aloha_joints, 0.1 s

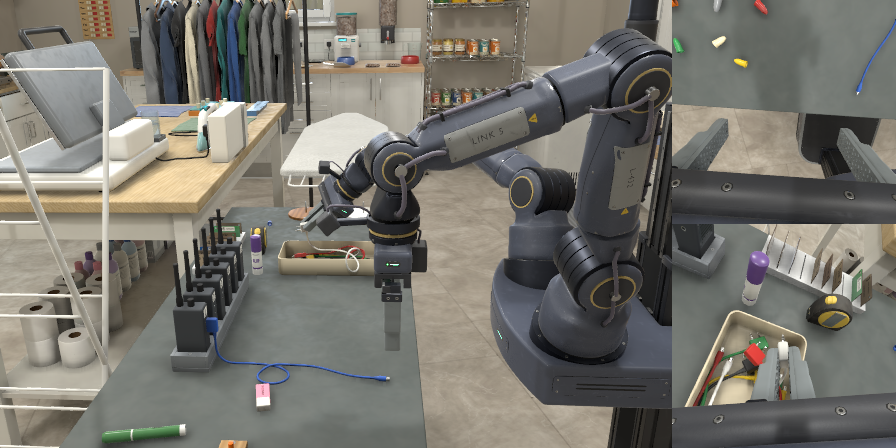R joints 58 59 78 109 -119 59 32, 591 -281 907, 72 -6 -69, 30 -87 39, 9. L joints 10 6 -7 98 -20 72 -11, 388 376 1005, 0 0 -100, 0 -100 0, 110. Torso joints 462. Base. Camera 391 1159 1426, 9 -94 -34, -100 -8 -2
[0.166, 0.105, -0.116, 1.705, -0.342, 1.251, -0.185, 1.00, 1.005, 1.023, 1.353, 1.903, -2.068, 1.025, 0.567, 0.08, 0.462, 0.000, 0.000, 0.000]

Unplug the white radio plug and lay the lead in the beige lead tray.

[0.166, 0.105, -0.116, 1.706, -0.342, 1.249, -0.185, 1.00, 0.992, 1.039, 1.288, 1.876, -2.058, 0.978, 0.397, 0.00, 0.463, 0.000, 0.000, 0.000]
